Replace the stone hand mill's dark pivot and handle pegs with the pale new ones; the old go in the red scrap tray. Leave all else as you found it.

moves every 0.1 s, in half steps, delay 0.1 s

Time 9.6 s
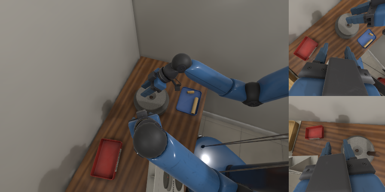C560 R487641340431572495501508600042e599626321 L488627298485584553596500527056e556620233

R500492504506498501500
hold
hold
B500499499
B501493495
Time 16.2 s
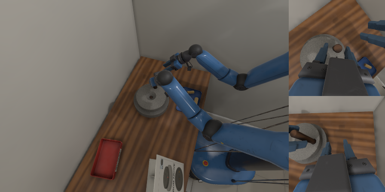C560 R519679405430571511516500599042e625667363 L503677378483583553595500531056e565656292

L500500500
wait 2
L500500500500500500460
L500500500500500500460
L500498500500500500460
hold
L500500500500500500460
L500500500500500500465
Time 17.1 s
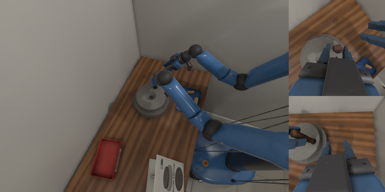C560 R519679405430571511516500599042e625667363 L503677378483583553595500531034e565656293

hold
hold
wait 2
L501478499
L501456499500500503500
L499442499498504507500
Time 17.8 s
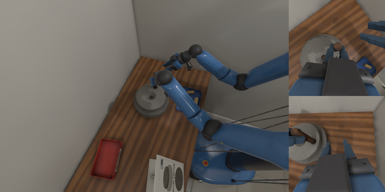C560 R519679405430571511516500599042e625667363 L503675378483583553595500531022e564656293

L494440494497508511500
L478452477492510521500
L460470455487510529500
L444490429478506532500
L430504409474502530500
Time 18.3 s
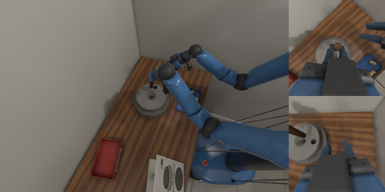C560 R519679405430571511516500599042e625667363 L498662373473583549596517524022e562654294

L425514400470500526500
L423520399468498522500
L425524398466498519500
L428526398466498516500
L429526399466498513500
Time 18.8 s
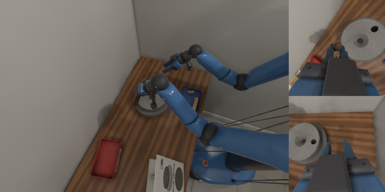C560 R519679405430571511516500599042e625667363 L478666346453585525588544514022e559656287

L429526396466498510500
L429524396463500508500
L430526398463502505500
L432528396463502502500
L435528397465504501500
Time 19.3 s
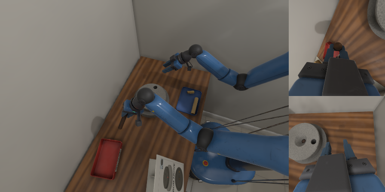C560 R519679405430571511516500599042e625667363 L458673317446584497584553497022e553654282

L435528397463508499500
L436530398462512495500
L440538402461516491500
L444544409461520488500
L459552431464524482500
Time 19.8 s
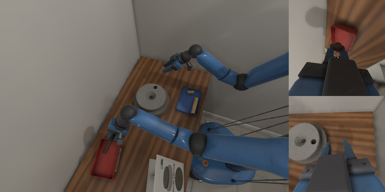C560 R519679405430571511516500599042e625667363 L440682289448581472585544471022e544649276

L476556457469526482500
L489558480480518488500
L496558496493508496500
L501552501
L501542501
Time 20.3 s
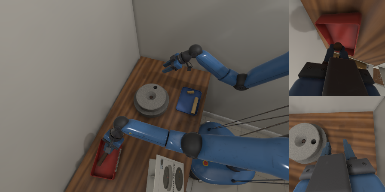C560 R519679405430571511516500599042e625667363 L434698278453579462582524448022e537643275

L501524501
hold
hold
hold
L500500500500500500519
hold
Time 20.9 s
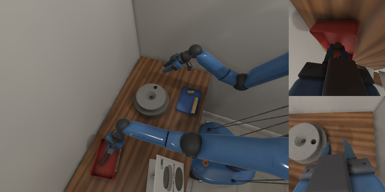C560 R519679405430571511516500599042e625667363 L434704278452579462582524448022e537643275

hold
hold
hold
hold
hold
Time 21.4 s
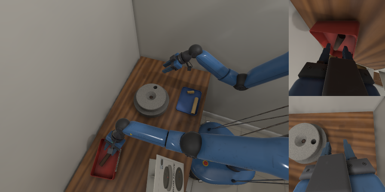C560 R519679405430571511516500599042e625667363 L434704278452579462582524448041e536642275

hold
R490502496499498499460 L501480499
R478506491500496497460 L500460500
R464508485500492497460 L500448500
R454510480499490496500 L500446500501498501500
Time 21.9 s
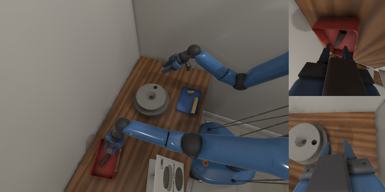C560 R516680404431572510514500599041e623666364 L434700278452579462582524448041e537643275

R441512476499488493474 L503456503510484510500
R433516473497488491500 L508468509522466520500
R431516471497488491500 L526474522533452526500
R434514471500488492500 L544478538542442532500
R444512473500490492500 L560486551547438532500
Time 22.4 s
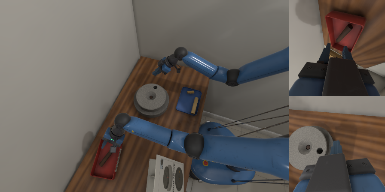C560 R501684398435576502505501600000e609658366 L436689279450578463586539467041e541647275

R455510479500492494500 L569494558550438530500
R466506485502494496500 L578498564553438530500
R478504491 L582500569554438528500
R489502494501498499500 L585502571557440525500
L587502574560442526500
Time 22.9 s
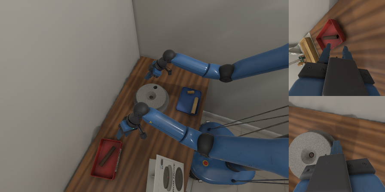C560 R488687392440580498497500600000e598650367 L456686297446579471564561547041e557658277

L590502574562444521500
L590502574563446517500
L584502571560450514500
L575502564556456510500
L558502550544468505500
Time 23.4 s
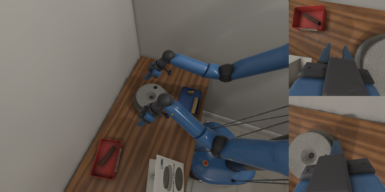C560 R487687392440580498496500600000e598649367 L480687317441580488514525596041e574666276

L540502534530478502500
L521500519517488500500
hold
L500500500
hold
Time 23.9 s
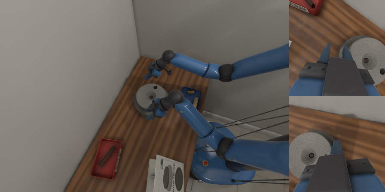C560 R487687392440580498496500600000e598649367 L490687325440580497495500600041e579668275

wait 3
R500498503
hold
hold
R501500499
hold
R500506500 L500510500500500500460
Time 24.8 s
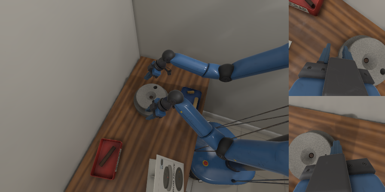C560 R487687392440580498496500600000e598649367 L490687325440580497496500600041e579668275

R500518500 L500532500
R500528500 L500548500
R500536500 L499552501
R499536499 L500544508
R500536497 L501530518
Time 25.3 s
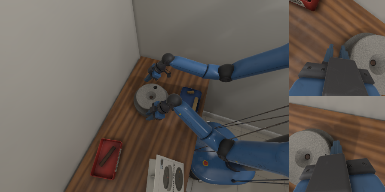C560 R487694392440580498496500600000e598650367 L489698326440580497496500600017e581669274

R502530496 L499514525
R502522493 L499504528
R502514487 L499500528
R502506479 L501500527
R501500477 L501498524
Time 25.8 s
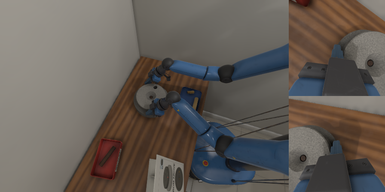C560 R487701390440580498496500600000e598650366 L489701333440580497496500600000e579668277

R501500477 L501498527
R501500472 L499498531
hold
hold
R499490470 L501488533
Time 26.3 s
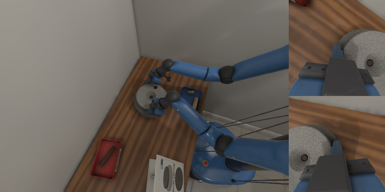C560 R487700389440580498495499600000e599651365 L489701333440580497497501600000e579667278

R501478469 L500476535
R498462469 L501458535
R498442466 L502438534
R502424462 L508418528
R507418455 L515412522
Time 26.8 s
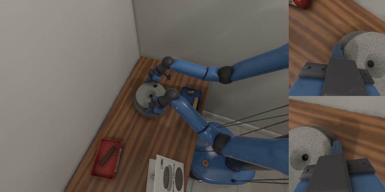C560 R487695390440580498495499600000e600652365 L488697334441581496497503600000e578667279

R517434442 L524426508
R526456426 L531446489
R538476406 L543464470
R545480394 L552470456
R554482385 L558474448
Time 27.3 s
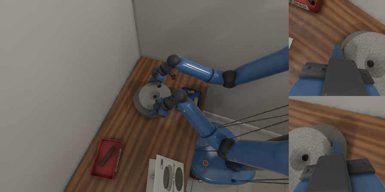C560 R495687380441580498495498600000e604656361 L496688324441581497497502600000e582669274

R557480385 L561474445
R558480387 L562476446
R557482388 L559478446
R557482388 L557480446
R557484388 L555482445
